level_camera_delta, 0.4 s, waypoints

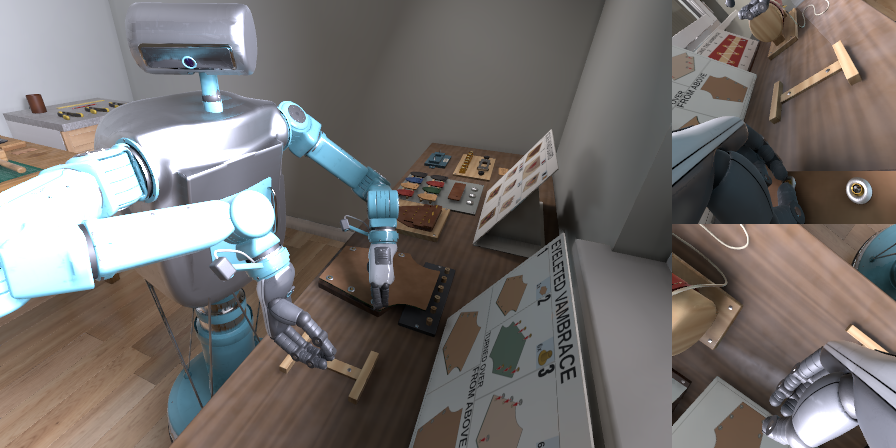R -13 407 353, 79 34 -51, -29 94 18, 12, tips 15 34 124, 21 60 125, 4 61 125. L 96 549 615, 0 100 -1, -2 1 100, 0, tips 18 -35 104, 19 -57 105, 6 -44 72. Base. Camera 569, 1 49 87, 100 -1 0

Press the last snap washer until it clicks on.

R501500499500500500501t500500499i500500500m500500500 L500502500501500500501t501497500i500502500m500500495 B500500500
